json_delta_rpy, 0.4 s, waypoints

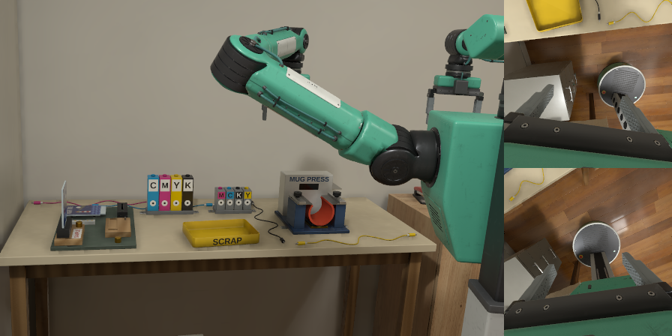R 344 45 461, 0 0 -100, 0 -100 0, 110. L 363 491 441, 0 0 -100, 0 -100 0, 110. Base. Camera -1170 514 637, 97 4 -22, 6 -100 6

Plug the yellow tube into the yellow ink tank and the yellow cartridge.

{"right": {"position": {"x": 0.0, "y": 0.0, "z": 0.2}, "rotation": {"roll": 0.1, "pitch": -0.1, "yaw": 0.0}}, "left": {"position": {"x": 1.7, "y": 34.5, "z": -67.9}, "rotation": {"roll": -5.1, "pitch": 2.3, "yaw": 24.3}}}
